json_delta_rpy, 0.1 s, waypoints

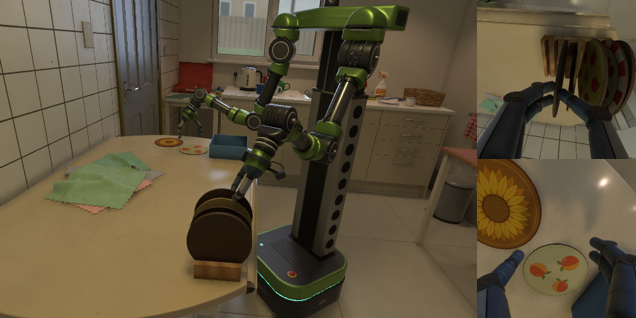R 427 -555 837, -2 0 -100, -100 7 2, 101, tips 0 -60 146, 12 58 146, -12 58 147. L 683 371 960, 29 -32 -90, 62 78 -8, 2, tips 0 10 145, 12 -9 146, -12 -9 145. Base. Camera 1073 967 1342, -51 -78 -36, -85 52 6

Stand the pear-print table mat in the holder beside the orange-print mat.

{"right": {"position": {"x": 0.1, "y": -0.4, "z": -0.3}, "thumb": {"thumb_x": 0.0, "thumb_y": -0.2, "thumb_z": 0.0}, "index": {"index_x": 0.0, "index_y": 0.3, "index_z": 0.0}, "middle": {"middle_x": 0.0, "middle_y": -0.1, "middle_z": -0.4}}, "left": {"position": {"x": -0.3, "y": 0.7, "z": 1.0}, "rotation": {"roll": -0.1, "pitch": 0.3, "yaw": 0.0}, "grip": 0.27, "thumb": {"thumb_x": 0.0, "thumb_y": 24.0, "thumb_z": 3.0}, "index": {"index_x": 0.0, "index_y": -10.0, "index_z": -2.0}, "middle": {"middle_x": 0.0, "middle_y": -10.0, "middle_z": -2.0}}, "base": {"forward": 0.3, "left": 0.0, "turn_left": 0.0}}
